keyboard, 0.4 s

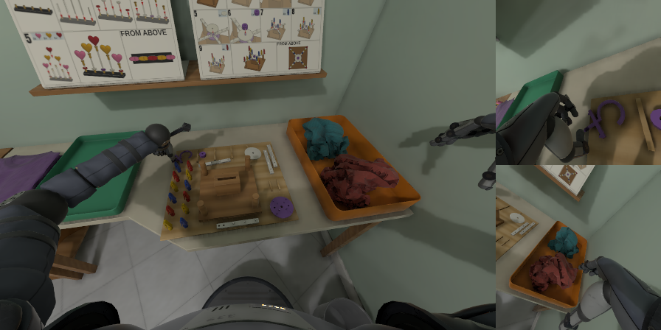R 439 251 233, 0 100 0, 0 0 100, 96, tips 15 -12 123, 21 106 124, 4 106 125, -13 107 122, -28 104 102. L -342 531 510, 0 100 0, 64 0 -77, 14, tips 17 -26 106, 18 -67 108, 6 -44 74, -10 -41 66, -21 -39 60. Base. Head 0 49. Camera 569, 0 75 66, 100 0 0

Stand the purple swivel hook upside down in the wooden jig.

L> d2 f30 s3 q2
